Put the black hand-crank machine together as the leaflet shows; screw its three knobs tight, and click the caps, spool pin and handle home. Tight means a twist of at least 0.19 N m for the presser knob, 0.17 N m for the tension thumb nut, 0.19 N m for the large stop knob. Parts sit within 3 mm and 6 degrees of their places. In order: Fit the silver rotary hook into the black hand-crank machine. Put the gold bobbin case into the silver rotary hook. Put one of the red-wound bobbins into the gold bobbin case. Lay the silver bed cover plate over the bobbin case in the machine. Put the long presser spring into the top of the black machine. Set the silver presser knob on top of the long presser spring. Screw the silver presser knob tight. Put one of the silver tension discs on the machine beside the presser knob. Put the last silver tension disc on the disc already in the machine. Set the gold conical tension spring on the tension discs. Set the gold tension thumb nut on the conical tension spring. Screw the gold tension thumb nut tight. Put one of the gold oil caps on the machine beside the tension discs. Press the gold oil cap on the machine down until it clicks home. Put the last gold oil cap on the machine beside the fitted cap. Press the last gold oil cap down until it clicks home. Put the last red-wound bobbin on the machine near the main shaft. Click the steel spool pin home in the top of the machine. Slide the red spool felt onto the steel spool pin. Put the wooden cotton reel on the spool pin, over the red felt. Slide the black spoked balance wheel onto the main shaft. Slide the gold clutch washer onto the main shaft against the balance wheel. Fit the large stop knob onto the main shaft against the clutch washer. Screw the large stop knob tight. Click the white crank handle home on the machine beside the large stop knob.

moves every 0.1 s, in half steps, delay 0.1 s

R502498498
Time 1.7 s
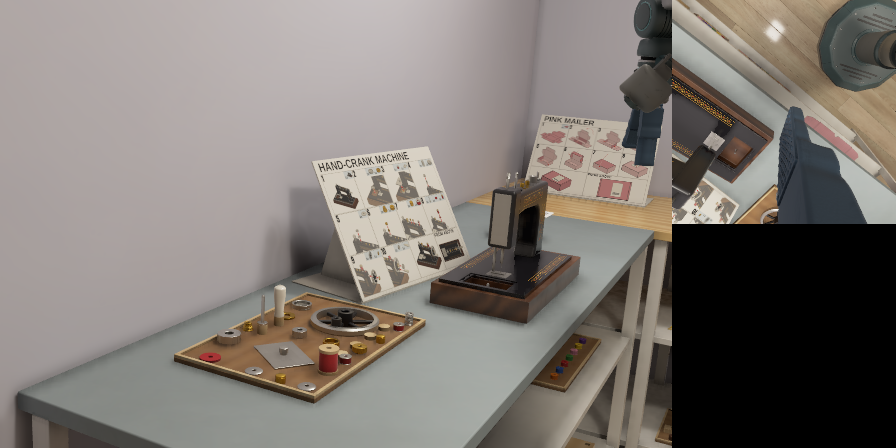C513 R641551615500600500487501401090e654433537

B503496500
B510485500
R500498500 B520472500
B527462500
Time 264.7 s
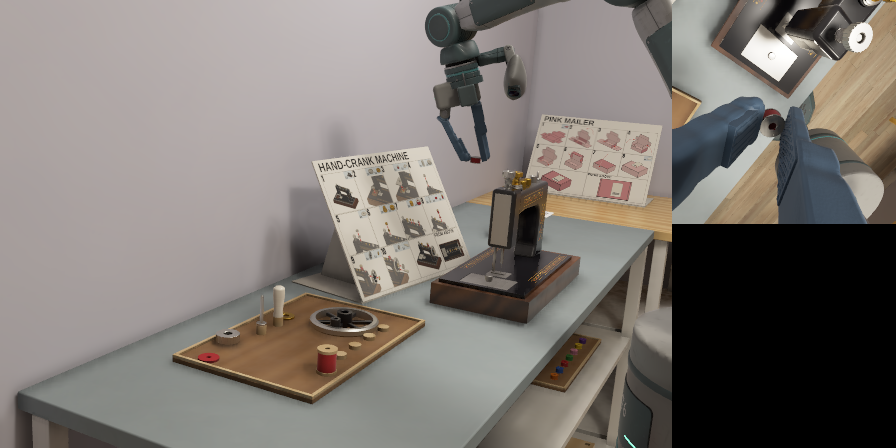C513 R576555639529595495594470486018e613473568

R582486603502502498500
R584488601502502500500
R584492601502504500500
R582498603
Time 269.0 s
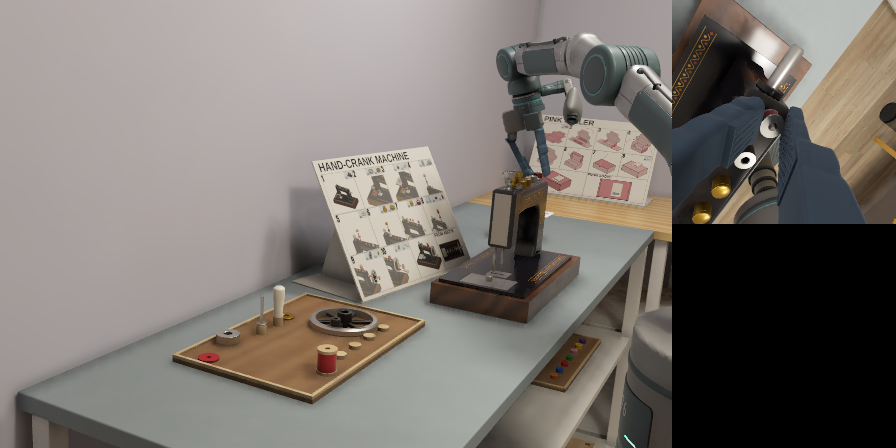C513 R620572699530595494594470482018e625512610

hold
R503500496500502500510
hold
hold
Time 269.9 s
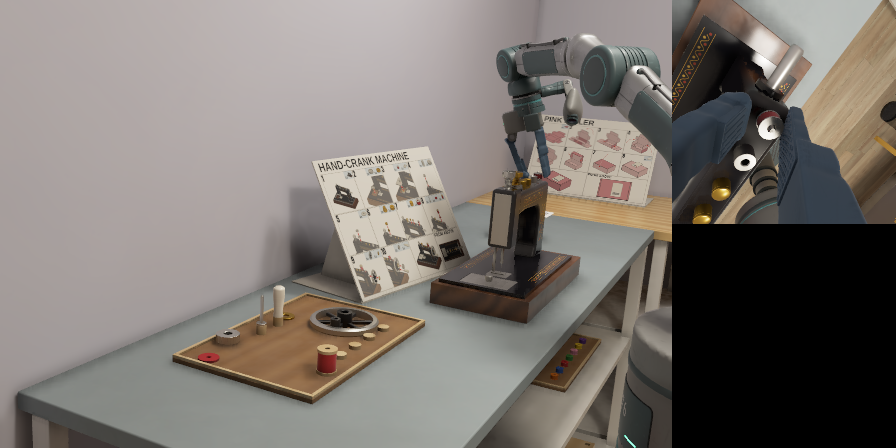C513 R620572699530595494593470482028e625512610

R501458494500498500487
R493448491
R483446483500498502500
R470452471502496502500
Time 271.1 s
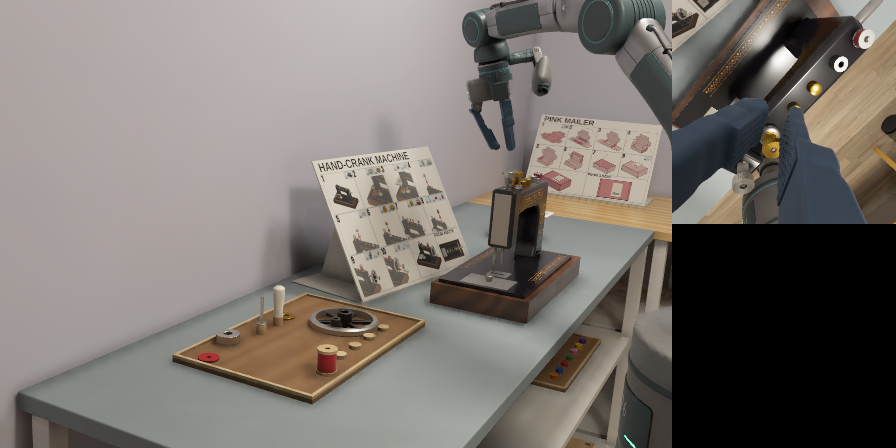C513 R589556674525597500597475498015e614487587

R400514420499480508500
R400516418499478508500
R400518420499478508500
R400520420498478510500
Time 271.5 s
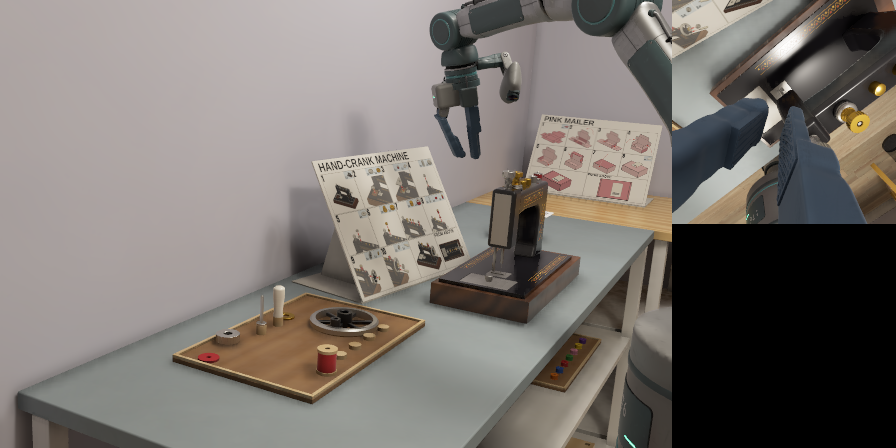C513 R567560657521598503597479514015e607482577

R400524420498476510500
R402526421496476510500
R402526421497476508500
R402528421497476508500
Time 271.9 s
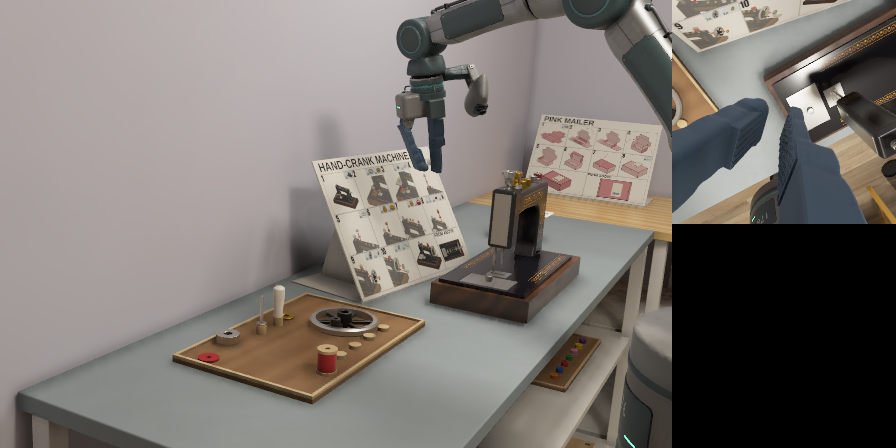C513 R546565641515599505594485530015e600481570

R400530418496476510500
R402530421496478510500
R404532421497478508500
R401534423497478508500
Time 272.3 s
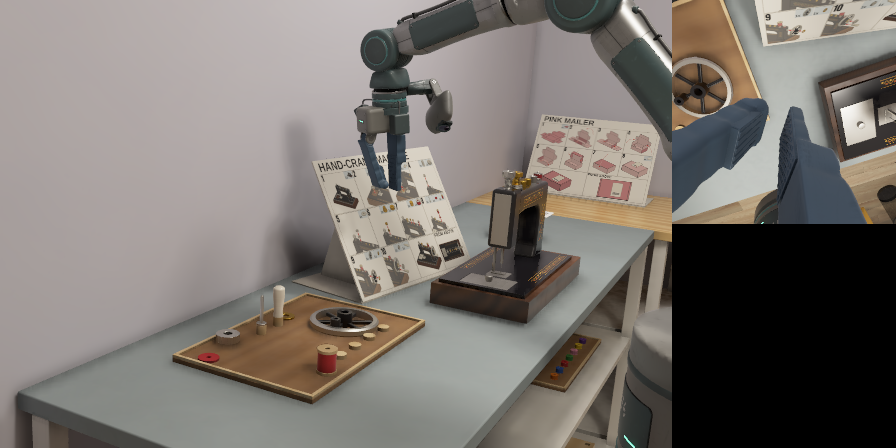C513 R525572624509599505588490546015e591484564

R404538421497478508500
R403538423497480508500
R405542423495482507500
R407546424495482505500
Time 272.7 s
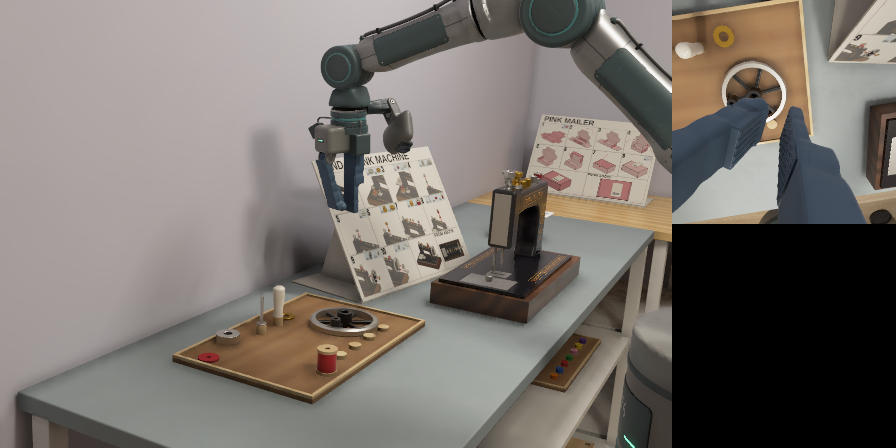C513 R506579610505600504581494558015e582489561

R411550426497484506500
R413552429497486506500
R421554436497488506500
R434556446497492504500
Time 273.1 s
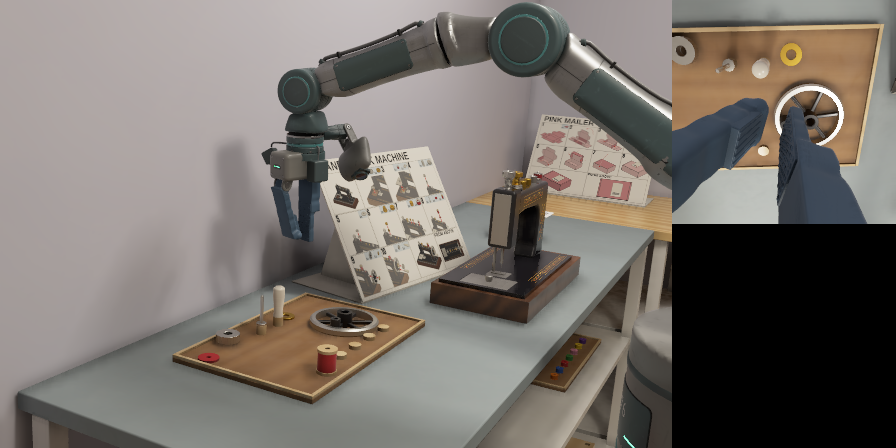C513 R485592593501600501573498568015e567504555

R450554457498494502500
R464552470500498502500
R479546482
R493536491
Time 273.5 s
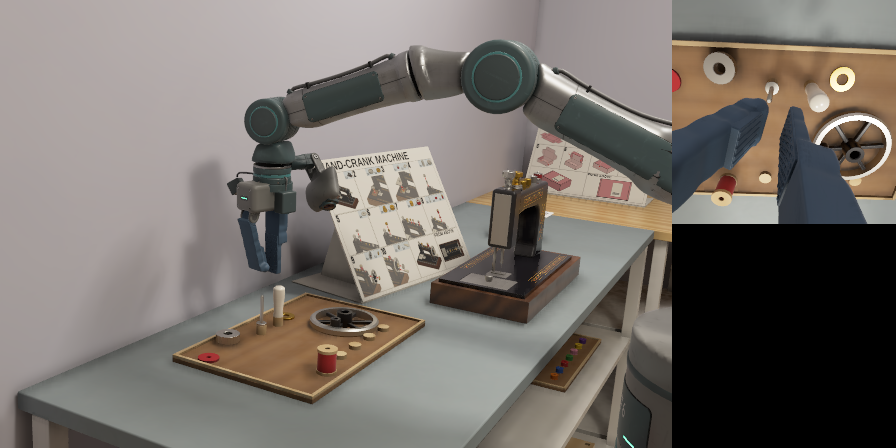C513 R475602585501600500571499571015e561513554

R501522496
hold
hold
hold
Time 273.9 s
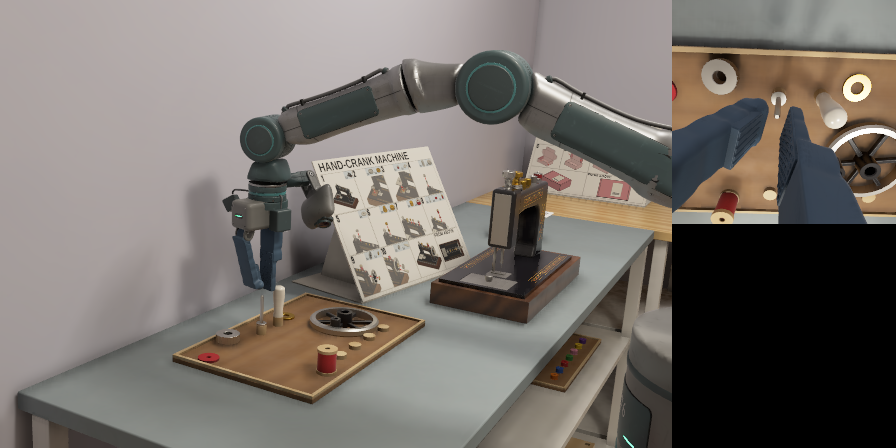C513 R474608584500600500571500570015e560516553

hold
hold
R502498500
hold
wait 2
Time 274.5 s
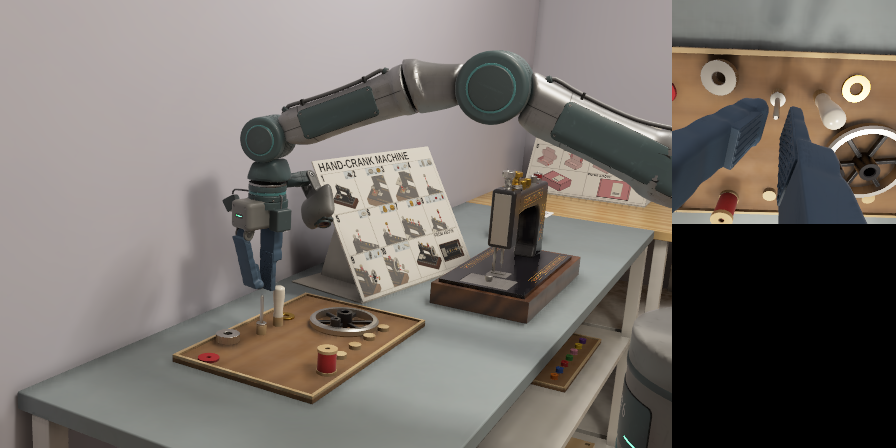C513 R474608585500600500571500570015e560516554

R503508496
R503520494500498500500
R503532494
R503534494
R505538497
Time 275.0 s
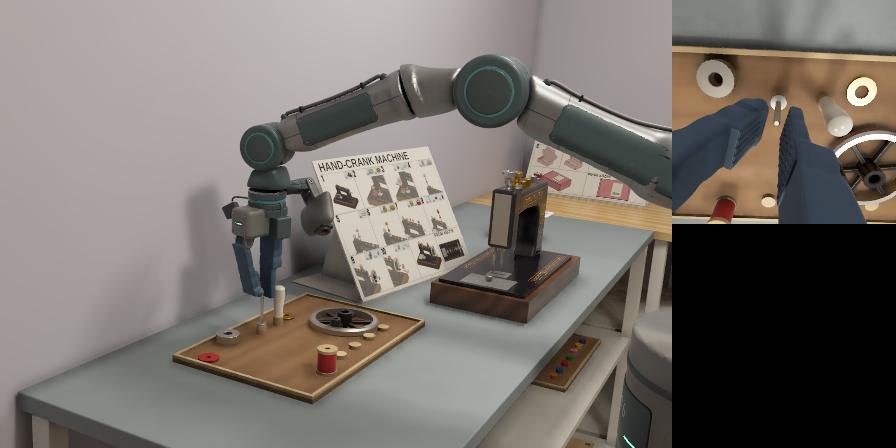C513 R474613584500600500570500571015e559519554

R502536498
R502530498
R502520498
R503512496
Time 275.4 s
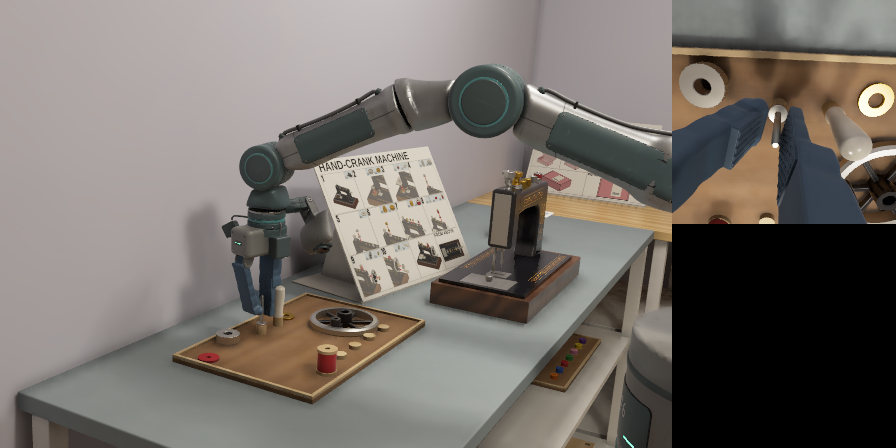C513 R474621584500600500570500571015e558522554

R501504496
R501500496
hold
R502498498
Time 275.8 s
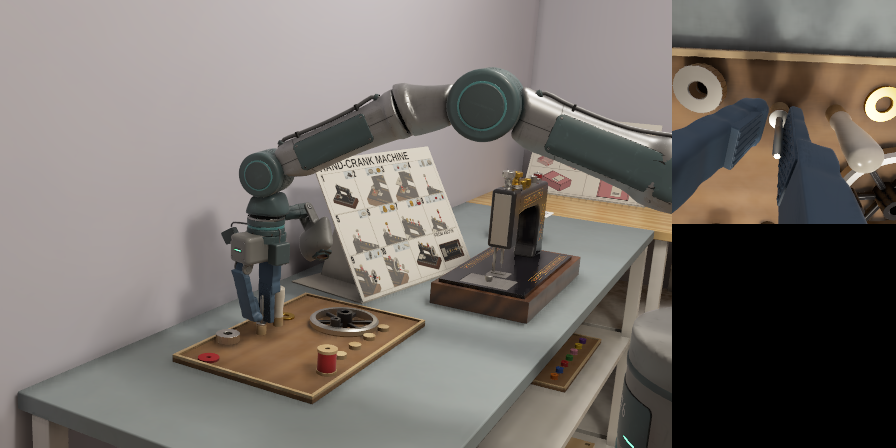C513 R474622584500600500570500571015e557523554

R502498498500500500485
hold
hold
hold
hold
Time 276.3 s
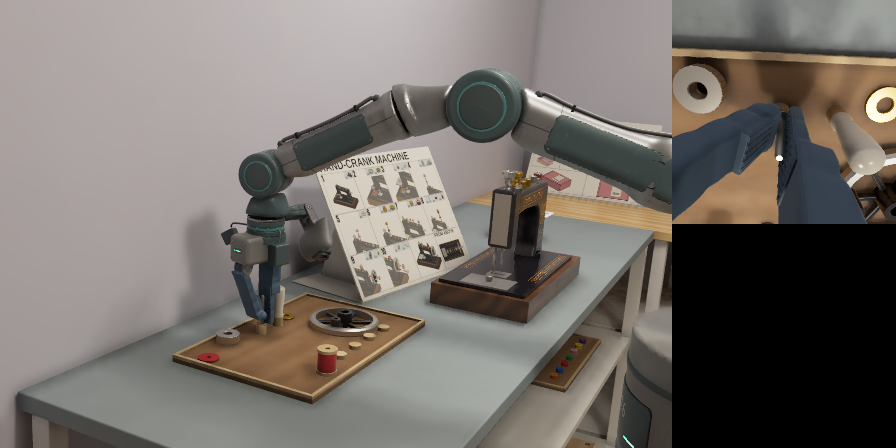C513 R474622584500600500570500571005e557523554

hold
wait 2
R502482498
R502466498
R504446499
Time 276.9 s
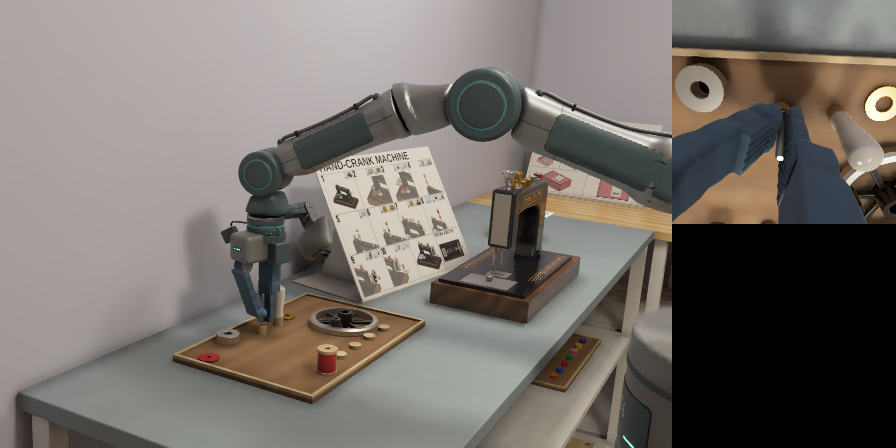C513 R473619584500600500570500571004e558521554

R506436501500502500500
R511422506500504500500
R519416509500506500500
R526416514500508500500
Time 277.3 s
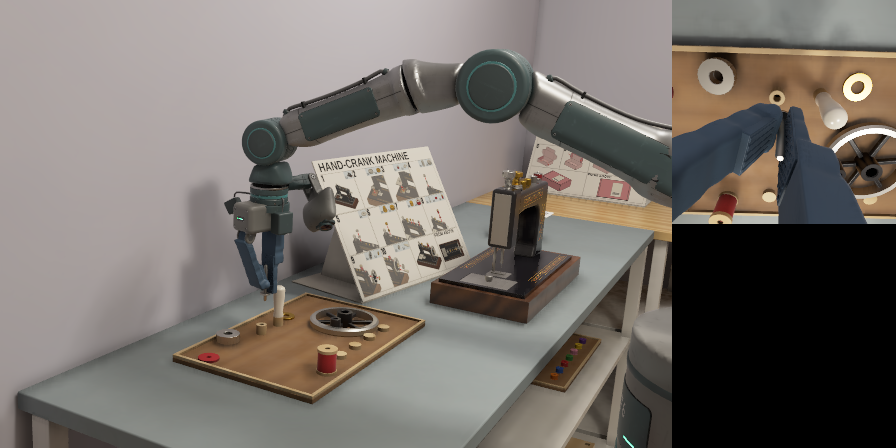C513 R476605585500600500572500569004e562513554

R531420519500510500500
R540426527500512500500
R547428532500512500500
R557428538500512500500
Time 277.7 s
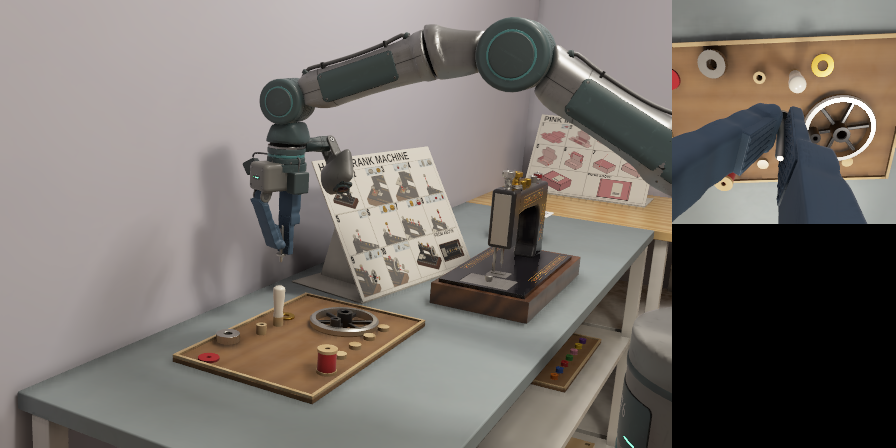C513 R483589591499600500578501563004e569501555

R564430543500514498500
R573434551500518498500
R578438556500520498500
R585440561500520500500
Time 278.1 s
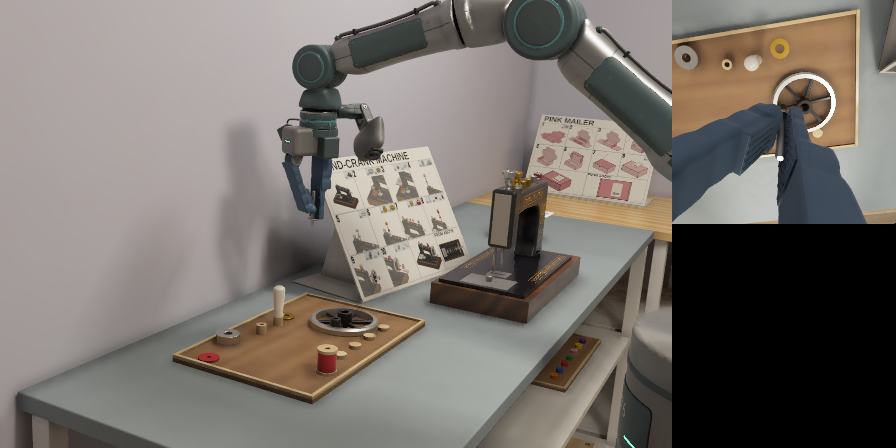C513 R497576602500600500585500553004e580490558

R593444564500522500500
R596448567500522498500
R598452569500524498500
R600458569500524498500
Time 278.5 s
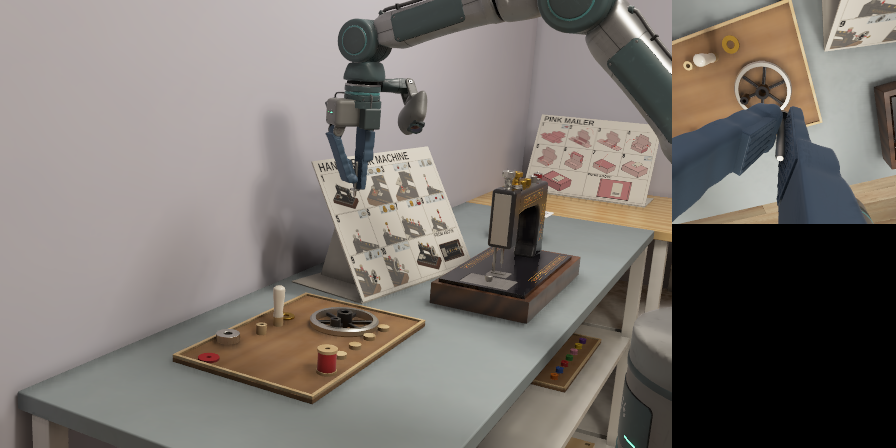C513 R517565616499600500592501539004e593481562

R602462570500524498500
R602466572500524498500
R600468571502526498500
R602472572500526498500
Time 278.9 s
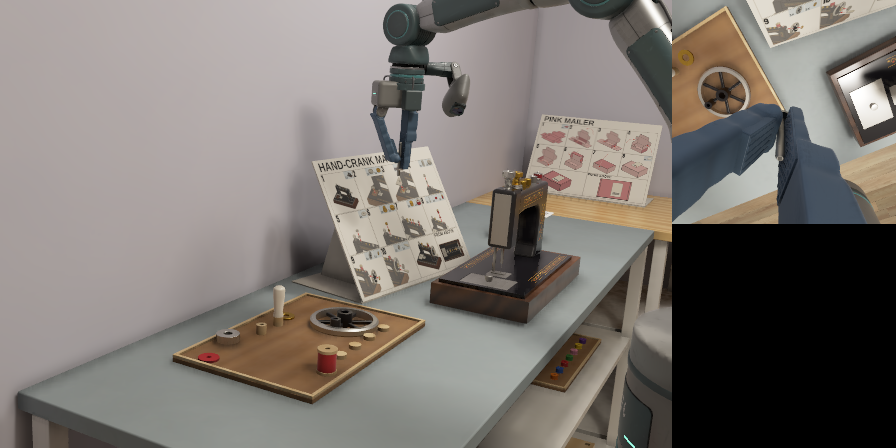C513 R538559632499600500598501521004e604476566

R604472572500524498500
R603476574500524500500
R603478574502524500500
R603482574502522498500
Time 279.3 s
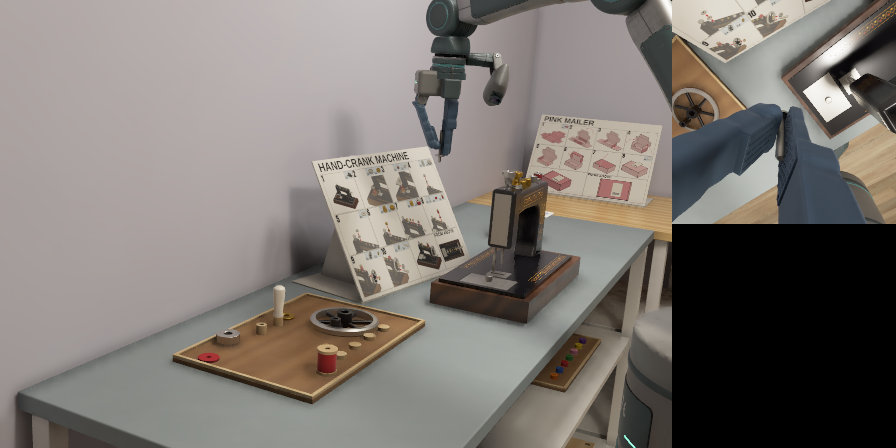C513 R559554648499600499600501503004e613475571

R604484572502522498500
R603488574500520498500
R605492574500520498500
R605498574500518498500
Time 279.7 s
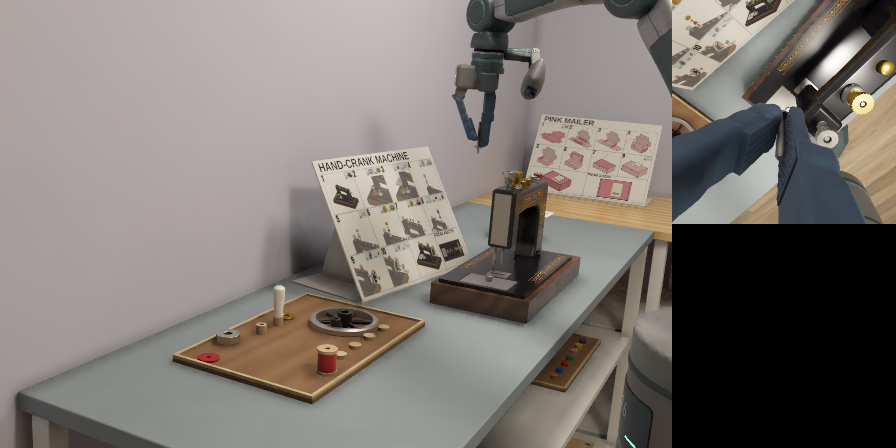C513 R581552664500600499599500488004e621477579

R604500572502518500500
R600506569502516500500
R594512566502512498500
R580520556500508498500
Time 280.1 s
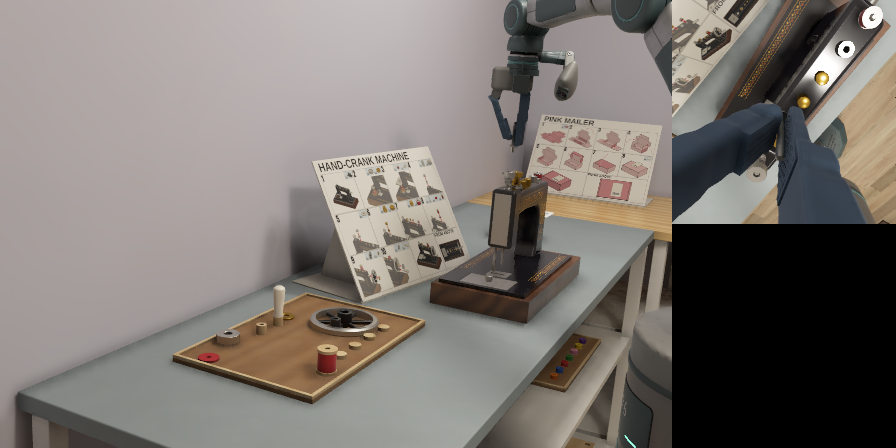C513 R602553680499600500597500477004e628483589

R565524545500506498500
R548530530
R533534520
R517532509502500500500
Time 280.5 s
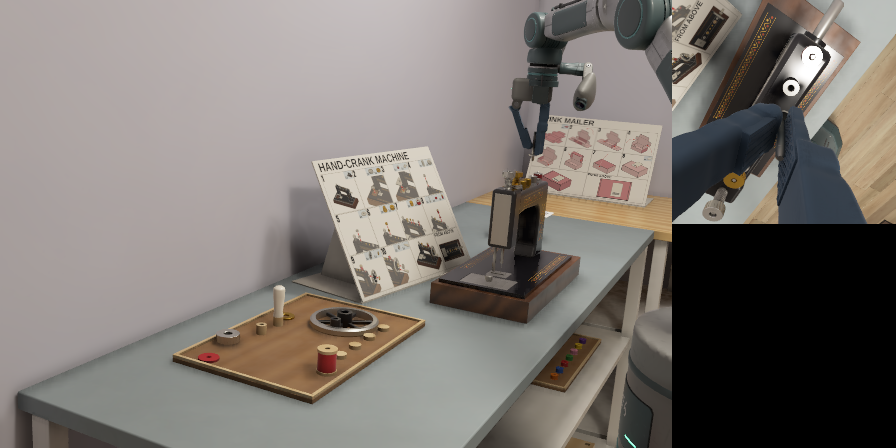C513 R612560688500600499597500474004e632488595

R508526501
R502514498
hold
hold
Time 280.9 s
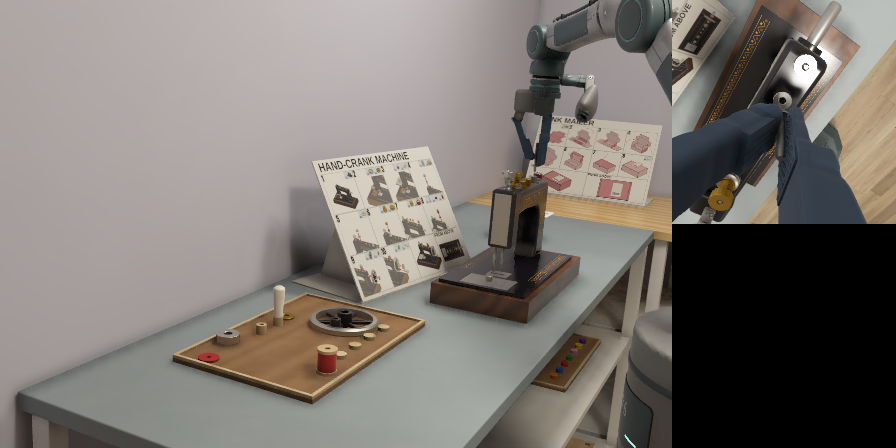C513 R613564688500600500597500474004e632489596

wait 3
R504498501
R505498505498500502500
R505498507496500501500
R505500507
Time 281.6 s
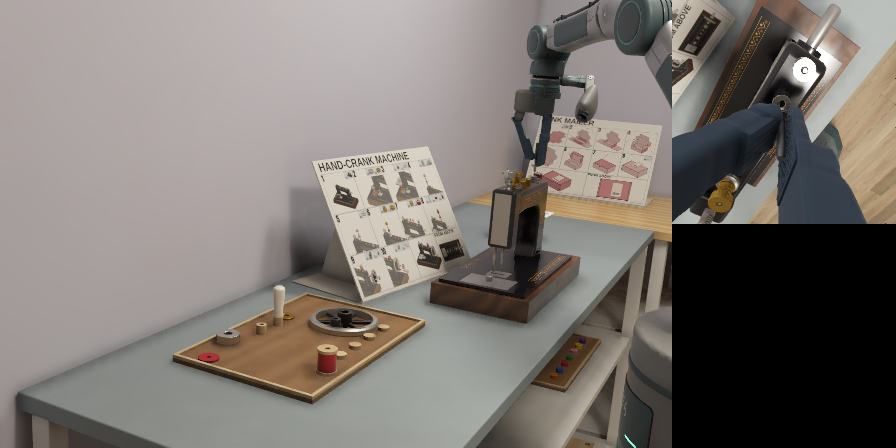C513 R613564690499600498597500474004e632491598

R504504503
R502506498500500500500
R502504498
R502504498
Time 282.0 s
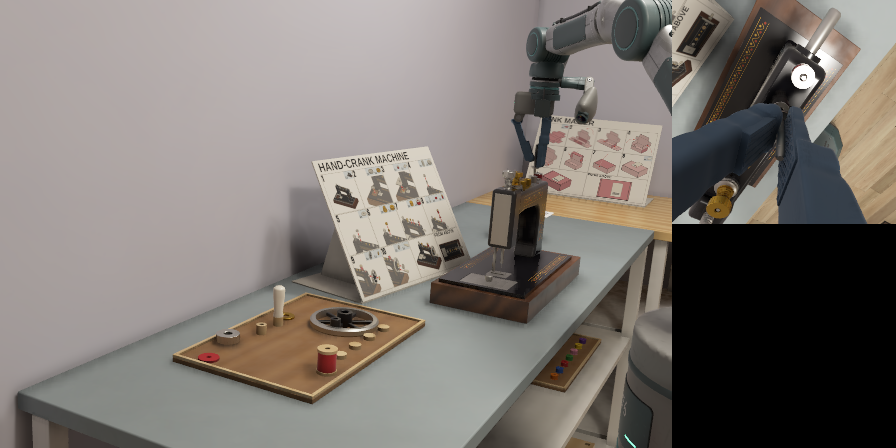C513 R613566690500600498597500474004e632492599

R503504496
R503506496
R502504498
R502506498
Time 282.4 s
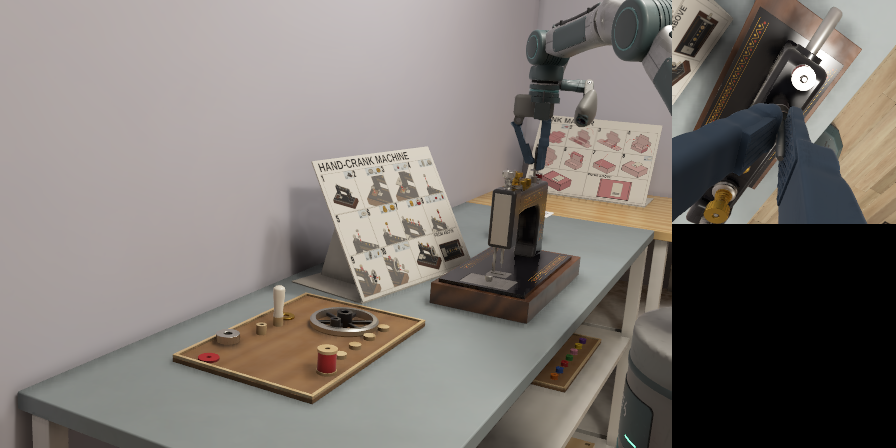C513 R613567690499600498597500474004e632492599

hold
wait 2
R505508497
R505512497
R505516497
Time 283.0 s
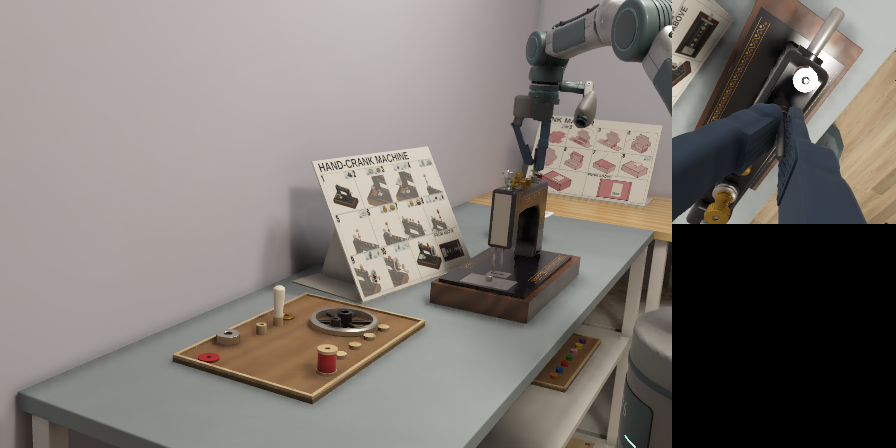C513 R613568691499600498597500474004e632492599

R505514497
R505518497
R505522497
R505524497
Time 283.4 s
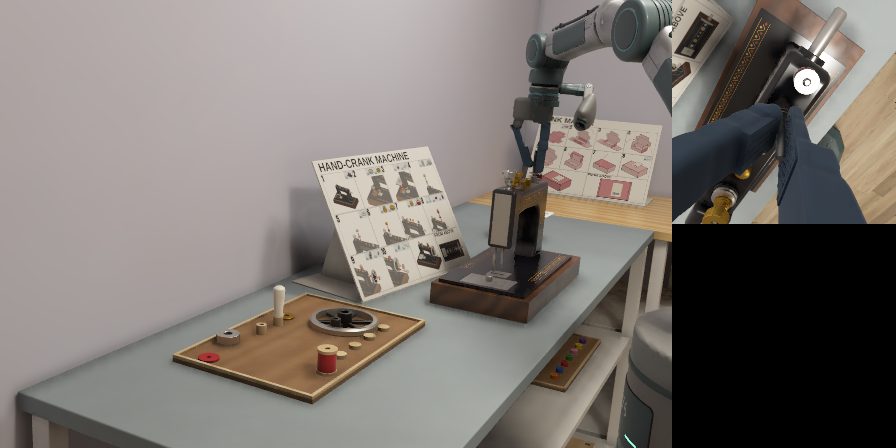C513 R613569691499600498597501474004e632493599

R505526495
hold
hold
hold
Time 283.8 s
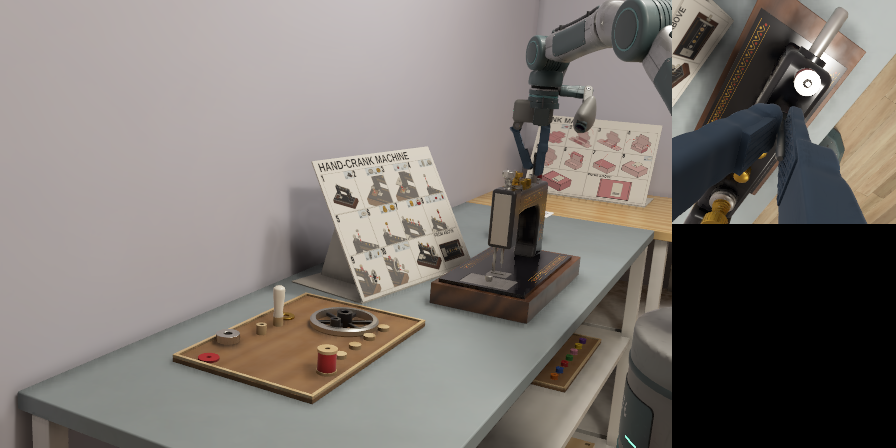C513 R613570691499600499597501474004e632493599

R505508497
R503498496496500499510
R503496496498500500507
hold
hold
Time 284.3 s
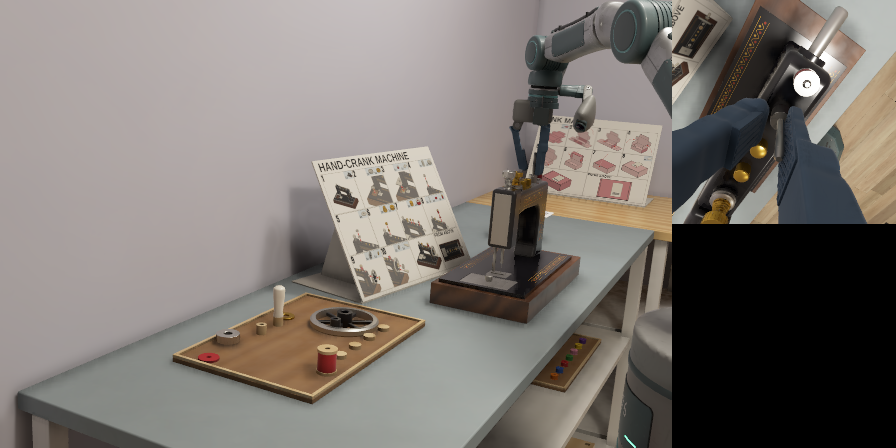C513 R613570691499600498597500474013e632493600

R503494494
hold
R505490497
R505478497
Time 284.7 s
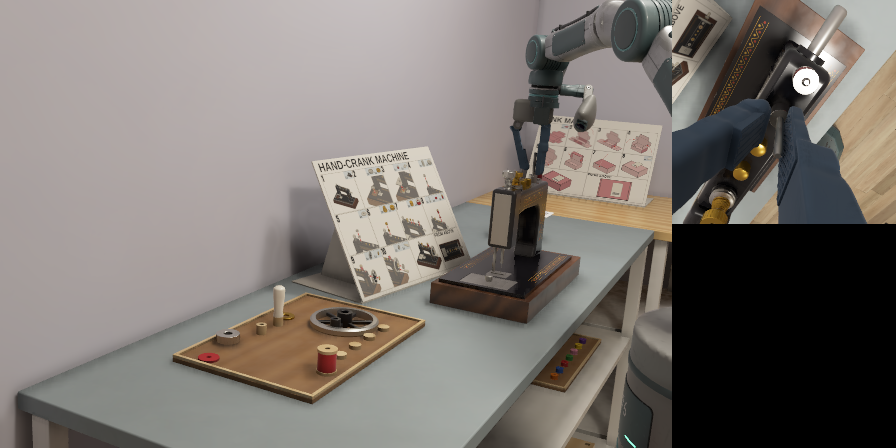C513 R613569690499600498597500474013e632492599

R503462496
R503444496
R500430498
R501426496
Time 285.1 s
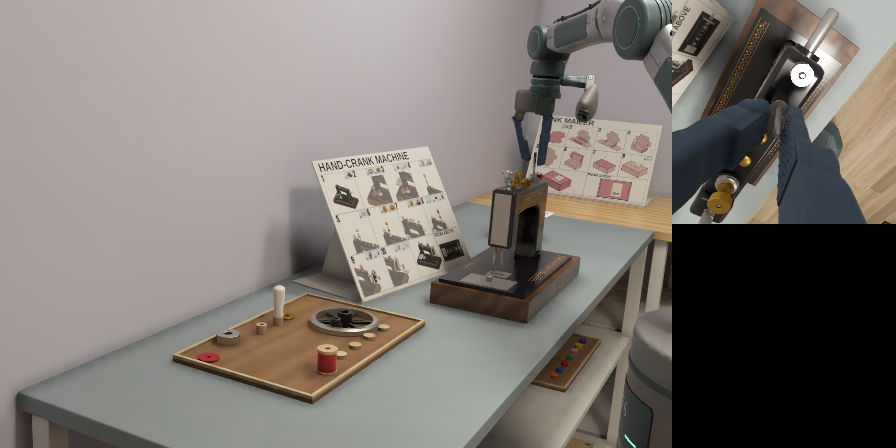C513 R614561690499600498597500474013e633491598

R495434493498500500528
R483454481
R467478468
R444500446500502498500
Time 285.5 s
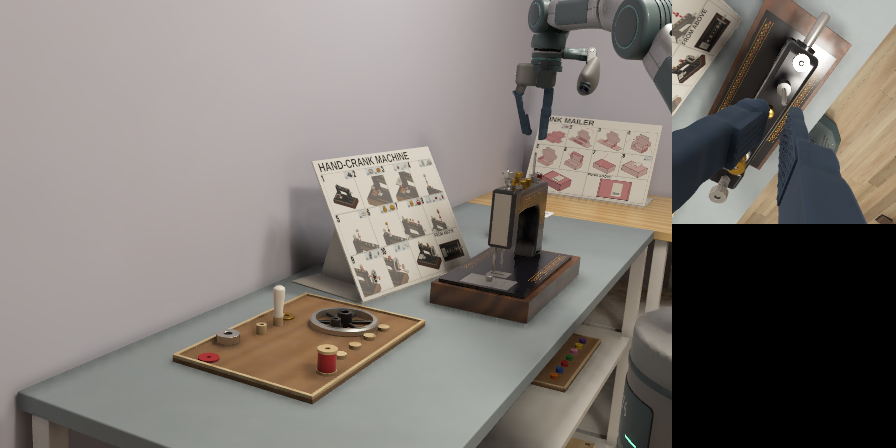C513 R612550689499600497597500474021e632491598

R424522431500504498500
R414538423500506498500
R412548420500506498500
R412554420500506498500
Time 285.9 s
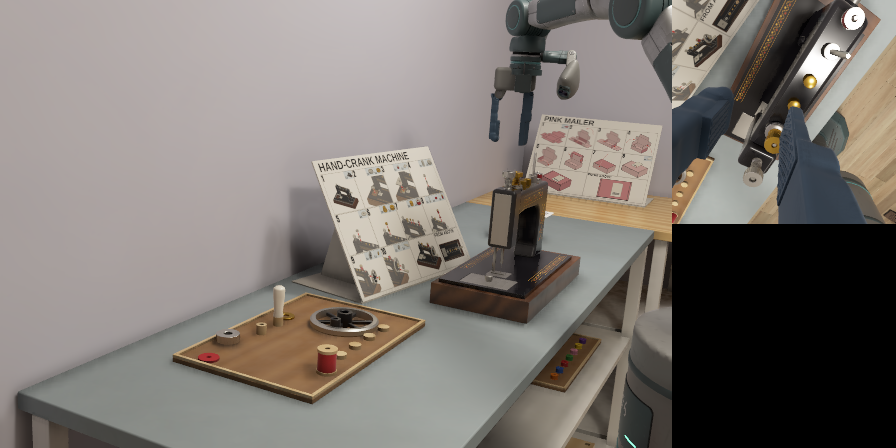C513 R595555674501600498596498471041e624481585

R412556420498506498500
R412554420498508498500
R412554420
R414550421500506500500
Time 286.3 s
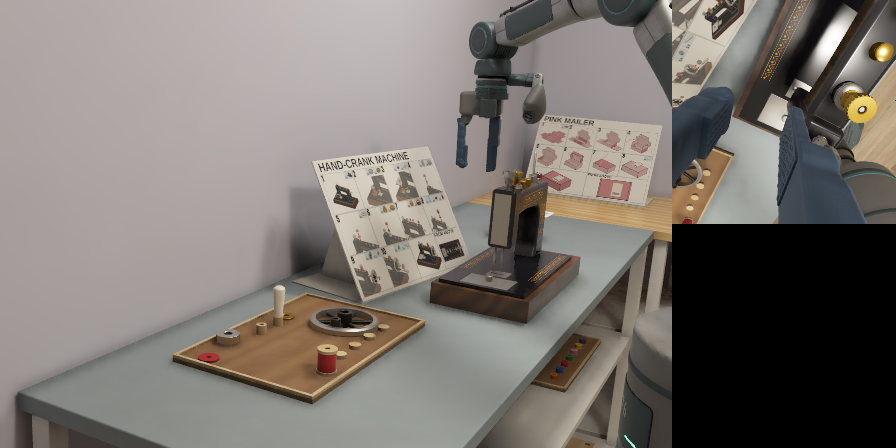C513 R576568658503600497594496466041e616478578

R419546426
R431538438500502500500
R446530448
R462518463
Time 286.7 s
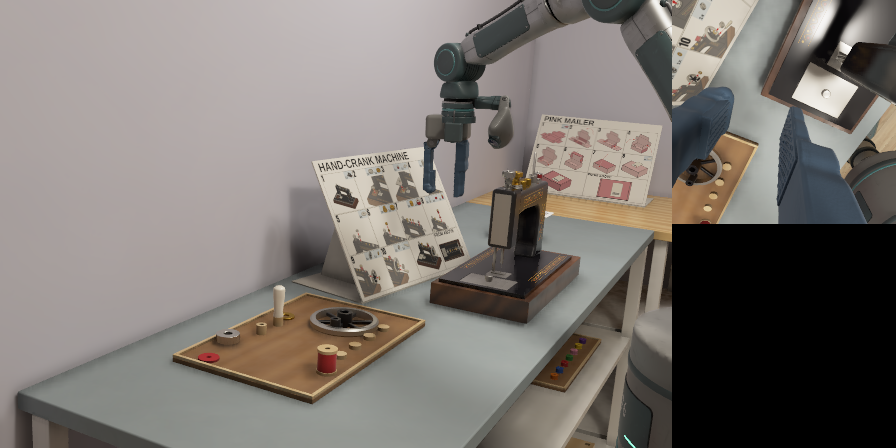C513 R559577644504600498593495464041e609478574

R476508476
R488502486
hold
hold
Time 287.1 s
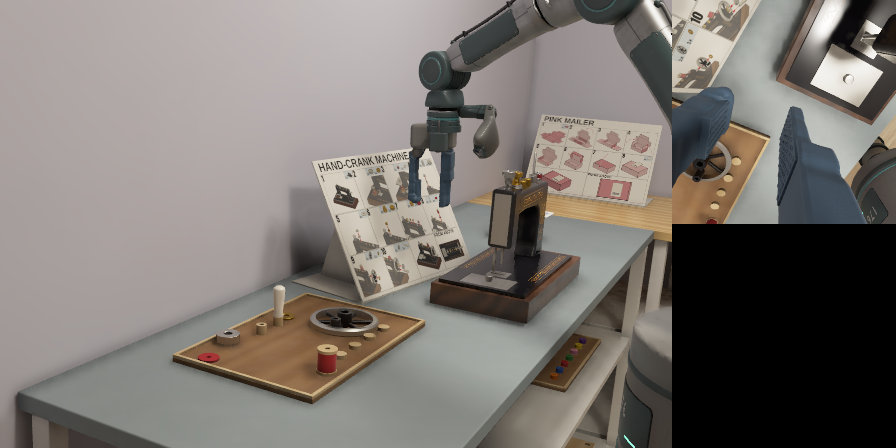C513 R555580639504600497593495464041e607479573

hold
B502504500
B506515500
B512528499
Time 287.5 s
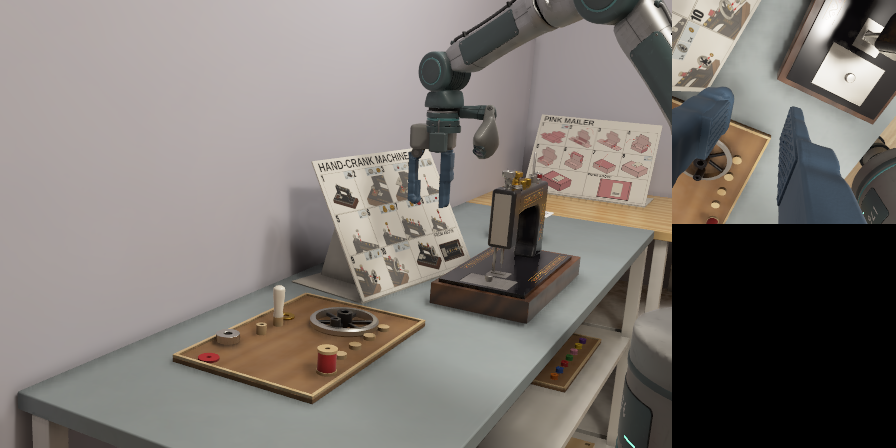C513 R554580638504600497593496464041e606478570

B515535499
B513531499
B507517500
hold
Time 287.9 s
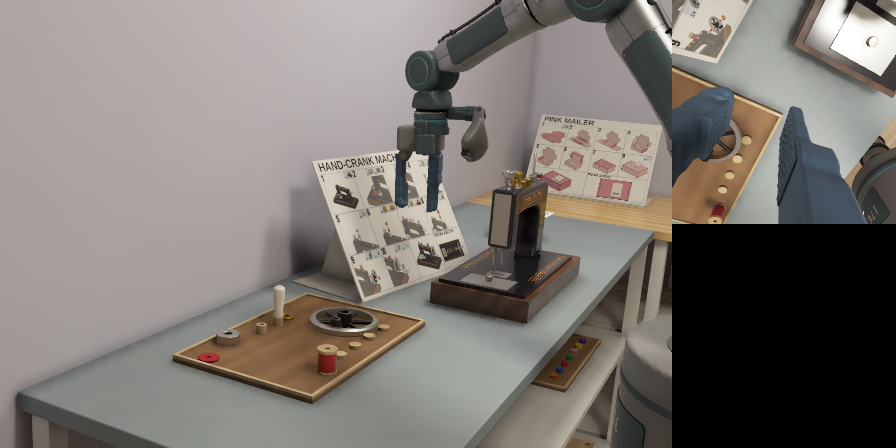C513 R546579625504600498593495464041e599479560

hold
hold
hold
hold
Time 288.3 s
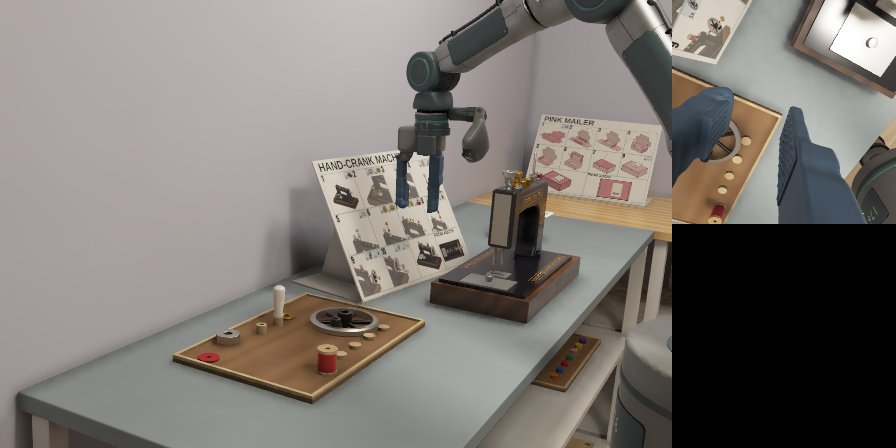C513 R547580627504600497593495464041e600479560

hold
hold
R490502488
R474508473
R453518456
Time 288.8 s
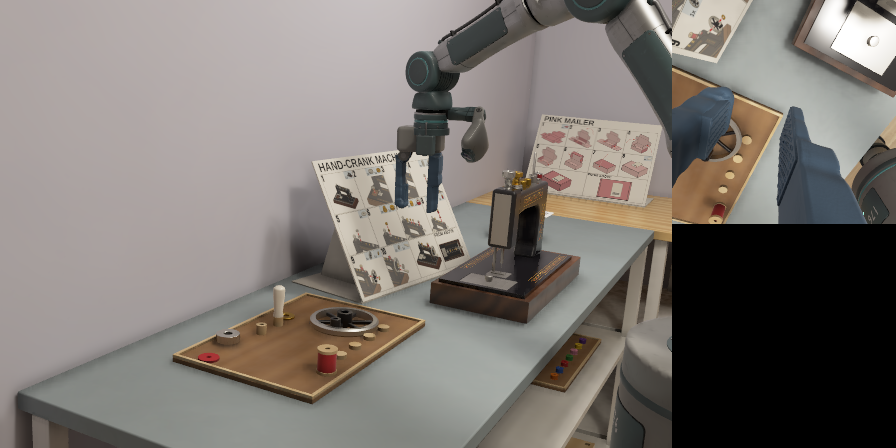C513 R546580625504600497593496464041e598479559

R437524443500502500500
R422530430500504498500
R414530423500504498500
R410530418500504498500
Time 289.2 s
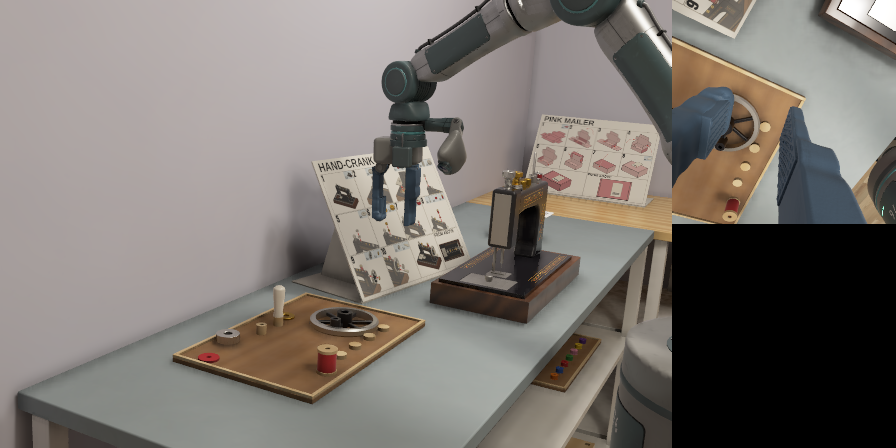C513 R531586613505600497593494463041e589482555

R410528418498506500500
R410526420498506500500
R410526420498506500500
R408526420500508498500
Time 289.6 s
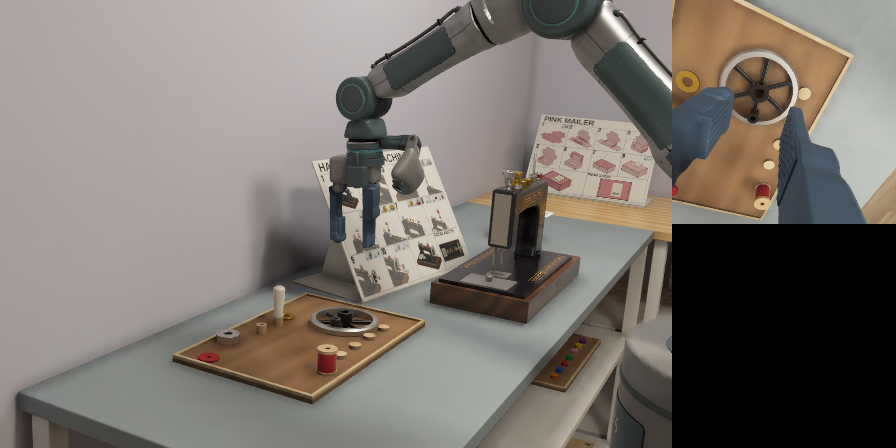C513 R512593596506600497591493459041e577488550

R408526418500508498500
R408526418498506500500
R410526418498506500500
R410528420498506500500
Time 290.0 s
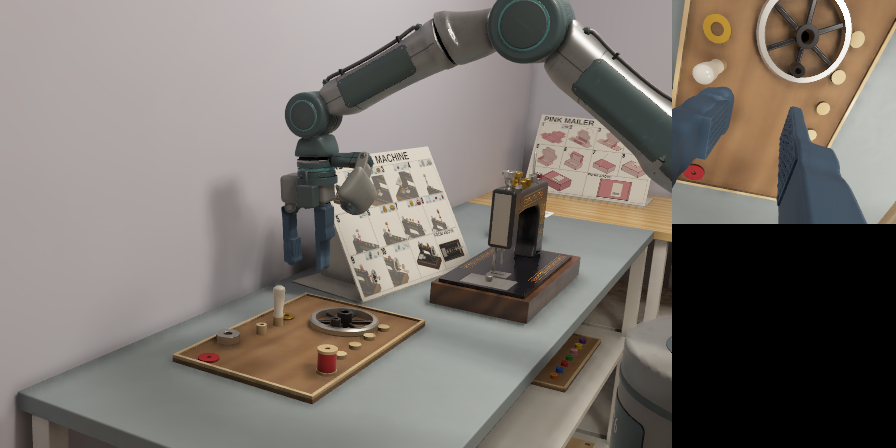C513 R492599579508600496588491454041e564498544

R410530420498506500500
R412536422500506500500
R414540423500504500500
R421544428500502500500
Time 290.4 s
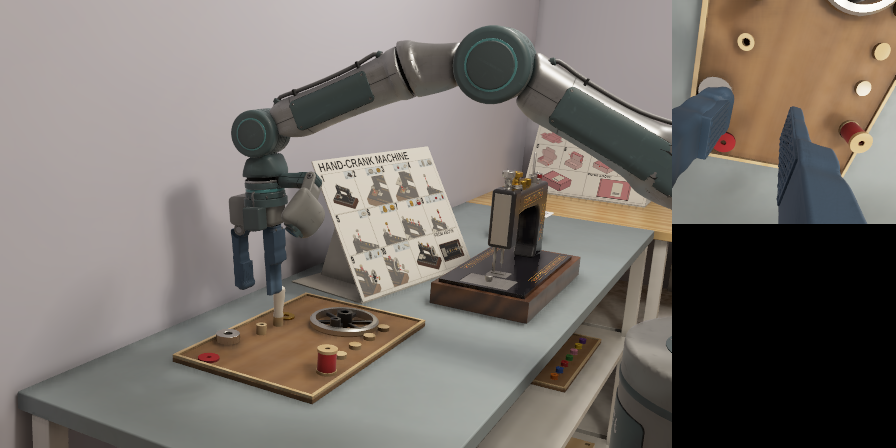C513 R473606563510599495586489450041e551515537

R433548440
R451550455500502502500
R468550470
R486540486
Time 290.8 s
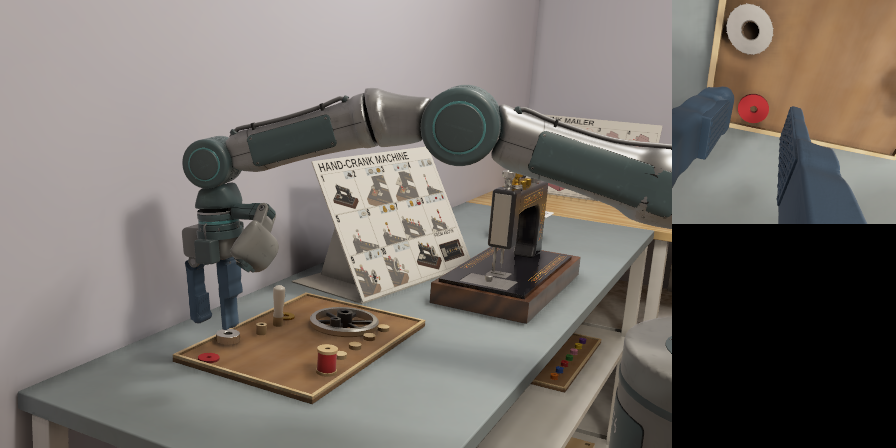C513 R460617551510599495585489449041e544534532

R497528495
R502512498
hold
hold
